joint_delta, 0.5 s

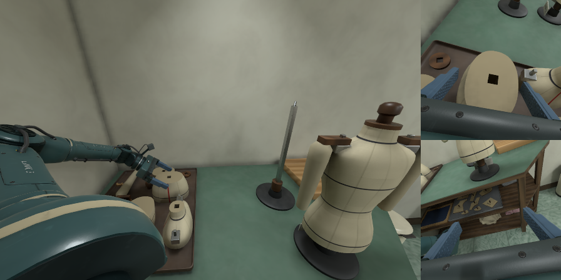R joints -23 21 44 126 -85 87 -53, 320 -315 808, 57 71 -42, 75 -66 -9, 110. L joints 41 108 -77 83 -7 55 -105, 347 572 823, 61 -49 -62, -63 -78 0, 110. Torso joints 265. Base. Head 44 23. Camera 96 64 1229, 67 64 -39, 69 -72 0

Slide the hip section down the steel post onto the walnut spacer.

L500495498497504502500461 B500500500
